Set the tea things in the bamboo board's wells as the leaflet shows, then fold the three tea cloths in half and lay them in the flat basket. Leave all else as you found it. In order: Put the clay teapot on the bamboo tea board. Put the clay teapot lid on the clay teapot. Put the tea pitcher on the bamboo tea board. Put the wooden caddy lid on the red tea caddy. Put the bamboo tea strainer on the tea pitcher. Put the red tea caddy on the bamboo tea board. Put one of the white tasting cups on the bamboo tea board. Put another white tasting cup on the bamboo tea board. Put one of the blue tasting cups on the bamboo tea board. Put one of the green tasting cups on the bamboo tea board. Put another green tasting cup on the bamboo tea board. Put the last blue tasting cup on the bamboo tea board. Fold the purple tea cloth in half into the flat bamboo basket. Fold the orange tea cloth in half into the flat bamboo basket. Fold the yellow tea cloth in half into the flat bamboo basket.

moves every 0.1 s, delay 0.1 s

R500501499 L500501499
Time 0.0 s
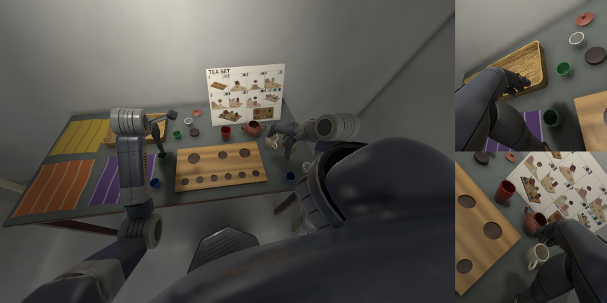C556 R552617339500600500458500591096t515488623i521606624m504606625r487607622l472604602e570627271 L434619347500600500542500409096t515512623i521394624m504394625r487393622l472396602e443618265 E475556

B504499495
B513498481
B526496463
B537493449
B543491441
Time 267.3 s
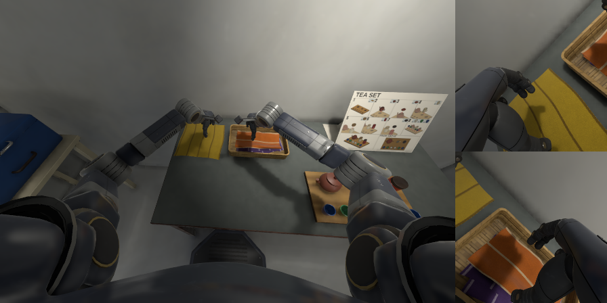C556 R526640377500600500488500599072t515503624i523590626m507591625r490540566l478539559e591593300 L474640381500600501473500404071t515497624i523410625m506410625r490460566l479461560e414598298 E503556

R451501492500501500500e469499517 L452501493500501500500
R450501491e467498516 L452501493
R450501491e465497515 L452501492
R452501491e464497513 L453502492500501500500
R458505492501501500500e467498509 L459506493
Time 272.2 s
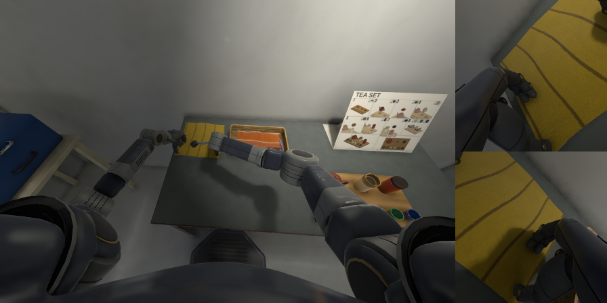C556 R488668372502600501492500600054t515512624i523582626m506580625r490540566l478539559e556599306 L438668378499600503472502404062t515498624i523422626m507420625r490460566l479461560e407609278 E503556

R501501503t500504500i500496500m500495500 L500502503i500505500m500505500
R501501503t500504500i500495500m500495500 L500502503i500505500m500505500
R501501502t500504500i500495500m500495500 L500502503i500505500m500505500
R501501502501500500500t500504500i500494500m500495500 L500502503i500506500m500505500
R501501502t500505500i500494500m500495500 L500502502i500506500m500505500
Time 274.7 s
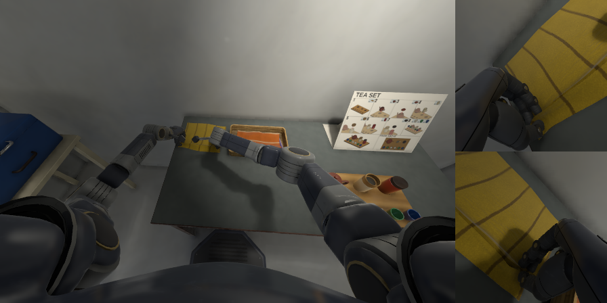C556 R489668379502600501492499600002t516529623i524544624m507546623r490540563l479539556e553597307 L439669384499600503472502404000t516472622i522453622m506459621r490460562l479461556e408606285 E503556

Rt501520494l500500498 Li502497503
Rr500500497l500500498 Li501499502
Rt501521494m500492495l500500498 Lt499497500m500498500
R501502499r500501497l500501498 L500502499t500488498i499503499m499502498r500499499l500500499
R501501499l500501498 L500500499t501480495i498506497m499506496r500500497l500500497
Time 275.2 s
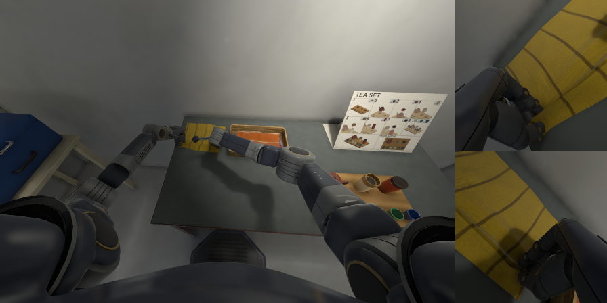C556 R489668379502600501492499600001t516529624i524545624m506545624r490540559l479540553e553597307 L439669384499600503472502404004t515473624i523452625m506455624r490460566l479461560e408606285 E503556

R500499500 L500498500t502476493i497508496m499508495
R500497500t501521493r500501499l500501499 L500496500t502480494r500500497l501500497
R500495499l500501499 L500495500r500500497
R501494499r499501499 L500494500t502481494i498508497r500500497l501499498
R501493500r499501499l500501499 L501493500499500500500i498509496r500500497l500500498
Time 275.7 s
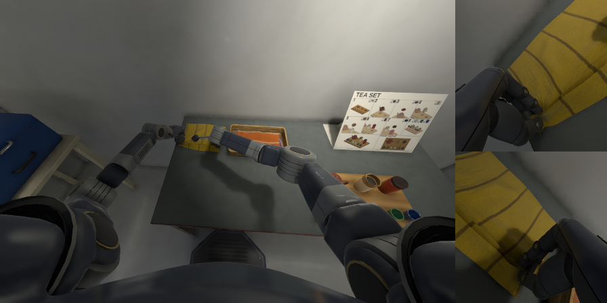C556 R489666379502600501492499600001t516529624i524545624m507545625r490542557l478541551e554597307 L439667384499600503472502404000t515467623i522452625m505455624r490460561l479461555e408606284 E503556

R501491501499500501500 L501491501r500500497l500500498
R501490502r500501499 L501489501499500500500t502481493i498510496l500500498
R501489501500500501500e504494504 L500488501r500499498l500499498
R500488501 L500488501499500499500
R500489501500500501500 L500489501l500499499
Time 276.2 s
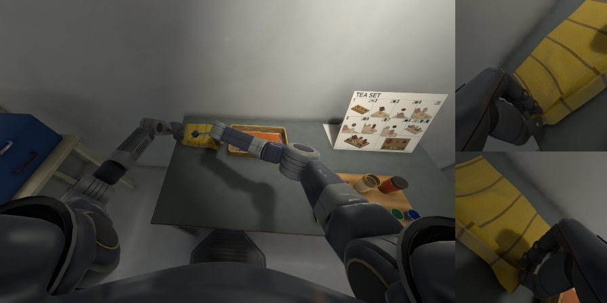C556 R489661379501600501492499600001t516529624i524545624m507545625r490543556l478542551e555595308 L439661385499600501472501404000t515467624i522453625m505455624r491460558l479460552e407604286 E503556

R501491501 L501490501r499499499l500499499
R501495500
Lr499499499l500499499
L500500499499500500500t502480493r500499499
Lr500498499
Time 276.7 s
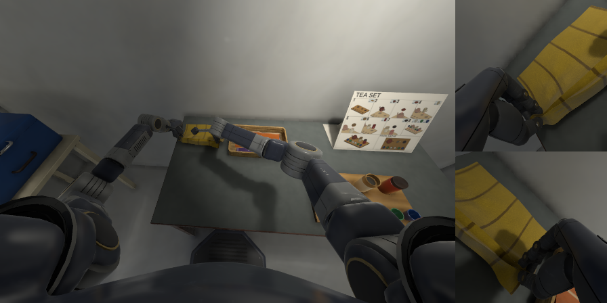C556 R489658380500600500492500600001t516529624i524545624m507545625r490543556l478542551e556594309 L439658385500600500472500404000t515467624i522453625m505455624r490458556l478458551e406602287 E503556

hold
R501500499
R501495500 L500495500e497495502
R501489502 L500489502
R501484503 L501484503
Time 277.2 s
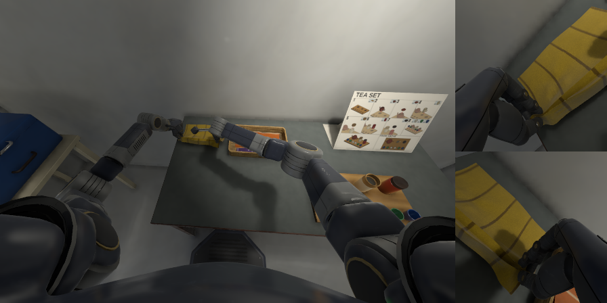C556 R489656380500600501492499600001t516529624i524545624m507545625r490543556l478542551e556593309 L439656386500600500472500404000t515467624i522453625m505455624r490457556l478458551e406601287 E503556

R501481503 L502481504
R501479504 L501478504
R501478504 L501478504
R502479504 L501479504
R502479504e501487507 L501479504
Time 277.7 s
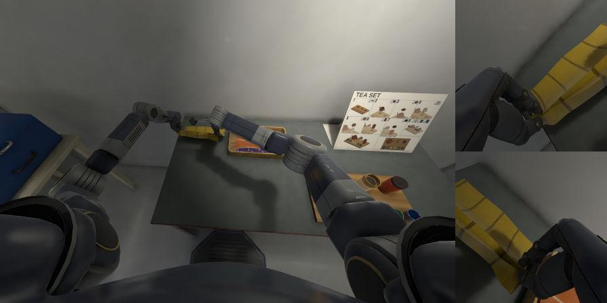C556 R490644383500600501492499600001t516529624i524545624m507545625r490543556l478542551e558589312 L439644389500600500472500404000t515467624i522453625m505455624r490457556l478458551e404596291 E503556

R501479504 L502478504e496487507
R501478504 L502478504
R502478504 L501479503
R502479503 L502479503
R502479502 L503478502
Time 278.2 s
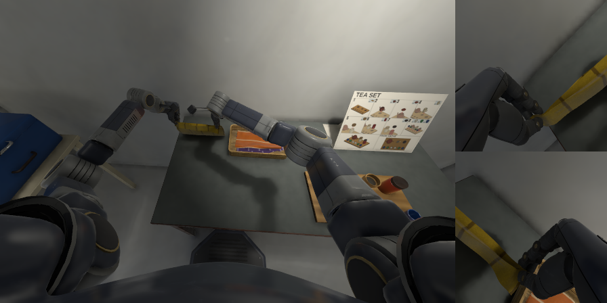C556 R490632386500600500492500600001t516529624i524545624m507545625r490543556l478542551e558583314 L440632391500600500472500404000t515467624i522453625m505455624r490457556l478458551e403590295 E503556

R503479501 L502478502
R503478501 L503479501
R503478500 L503478500
R504479500 L504478499e497487505
R505479499 L505479499
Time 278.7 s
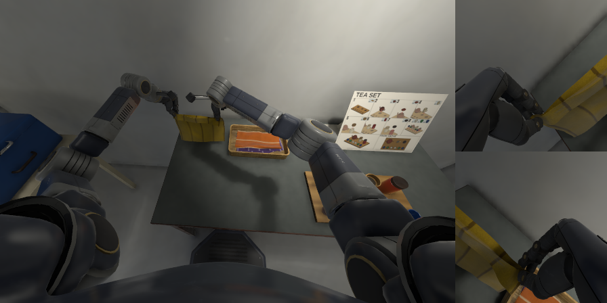C556 R492620387500600501492499600001t516529624i524545624m507545625r490543556l478542551e559578316 L441620392500600500472500404000t515467624i522453625m505455624r490457556l478458551e402584298 E503556

R508480498e507489503 L507480498
R511481497 L511481496
R516484495 L516484495
R521487494 L521487493
R525491493499499500500 L525491492
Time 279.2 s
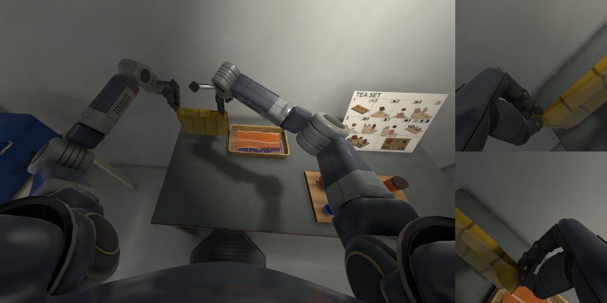C556 R499610385500600501492499600001t516529624i524545624m507545625r490543556l478542551e567575316 L448610390500600500472500404000t515467624i522453625m505455624r490457556l478458551e402580300 E503556

R528495492 L527495491
R529498491 L528498491e506498506
R529500491 L529500491500499500500e507497507
R528501491500499500500 L528500490e508499507
R528501491 L529500490e509501507
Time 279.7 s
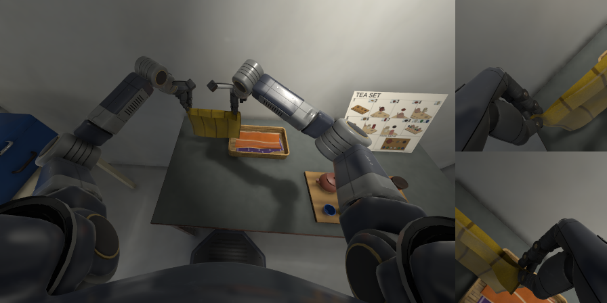C556 R514609381500600500490500600001t516529624i524545624m507545625r490543556l478542551e580578312 L463609386500600500473500404000t515467624i522453625m505455624r490457556l478458551e406579304 E503556

R529501491e525503489 L529500490e510500508
R529501491 L528500490e511499509
R529500492 L528500490e511500508
R529500492500499500500 L528500491e513499509
R528500491 L529501490500499500500e514498510
